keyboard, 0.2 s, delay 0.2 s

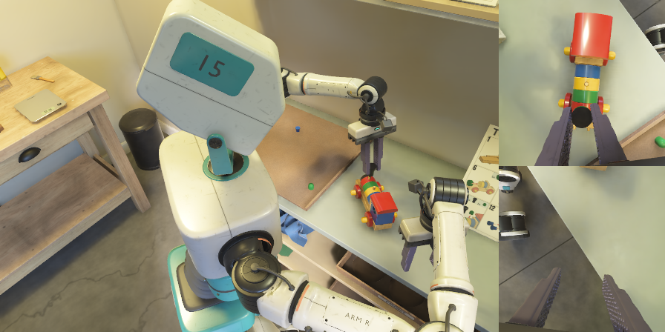R 317 856 476, 0 100 0, 99 0 11, 60. L 276 854 804, 6 98 -16, -94 0 -35, 26. Base. Camera 987, -8 70 71, 99 12 0

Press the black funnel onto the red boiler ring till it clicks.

L> a1 f4 x26
